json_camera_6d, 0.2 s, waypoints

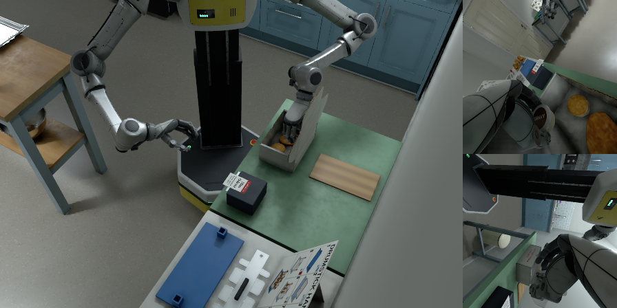R -155 -40 1668, 82 54 19, 35 -74 58, 42, tips 14 22 134, 25 80 135, 6 80 135, -11 80 131. L 249 -74 1739, 22 75 63, 68 -58 45, 43, tips 13 -19 134, 25 -79 135, 7 -78 135, -11 -73 131. Base. Camera 1449, -1 -62 -78
{"right": {"position": [-0.155, -0.040, 1.668], "rotation": [-0.457, 0.405, 0.792, 0.351, -0.736, 0.578], "gripper": 0.042, "thumb": [0.014, 0.022, 0.134], "index": [0.025, 0.080, 0.135], "middle": [0.006, 0.080, 0.135], "ring": [-0.011, 0.080, 0.131]}, "left": {"position": [0.249, -0.074, 1.739], "rotation": [-0.702, -0.323, 0.634, 0.677, -0.579, 0.455], "gripper": 0.043, "thumb": [0.013, -0.019, 0.134], "index": [0.025, -0.079, 0.135], "middle": [0.007, -0.078, 0.135], "ring": [-0.011, -0.073, 0.131]}, "base": [0.000, 0.000, 0.000]}

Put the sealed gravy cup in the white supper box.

{"right": {"position": [-0.155, -0.040, 1.668], "rotation": [-0.457, 0.404, 0.792, 0.351, -0.736, 0.578], "gripper": 0.042, "thumb": [0.014, 0.021, 0.134], "index": [0.025, 0.079, 0.135], "middle": [0.006, 0.079, 0.135], "ring": [-0.011, 0.080, 0.131]}, "left": {"position": [0.248, -0.068, 1.747], "rotation": [-0.702, -0.323, 0.634, 0.677, -0.579, 0.455], "gripper": 0.028, "thumb": [0.012, -0.031, 0.133], "index": [0.024, -0.071, 0.134], "middle": [0.007, -0.073, 0.133], "ring": [-0.011, -0.073, 0.131]}, "base": [0.000, 0.000, 0.000]}
